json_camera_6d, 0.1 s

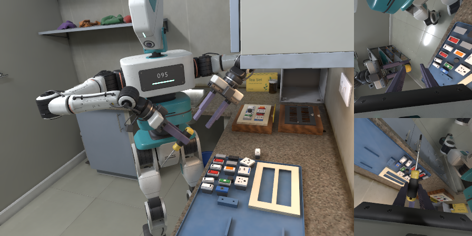R 26 75 950, 72 55 43, -27 -35 90, 33. L 97 11 959, -57 80 16, 80 50 33, 50. Base. Camera 666, -11 -91 -39
{"right": {"position": [0.026, 0.075, 0.950], "rotation": [-0.644, 0.758, 0.107, -0.268, -0.354, 0.896], "gripper": 0.033}, "left": {"position": [0.097, 0.011, 0.959], "rotation": [-0.185, -0.319, 0.929, 0.798, 0.503, 0.332], "gripper": 0.050}, "base": [0.000, 0.000, 0.000]}

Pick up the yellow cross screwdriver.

{"right": {"position": [0.026, 0.075, 0.950], "rotation": [-0.643, 0.758, 0.107, -0.268, -0.354, 0.896], "gripper": 0.000}, "left": {"position": [0.076, 0.014, 0.944], "rotation": [-0.260, -0.356, 0.898, 0.753, 0.508, 0.419], "gripper": 0.050}, "base": [0.000, 0.000, 0.000]}
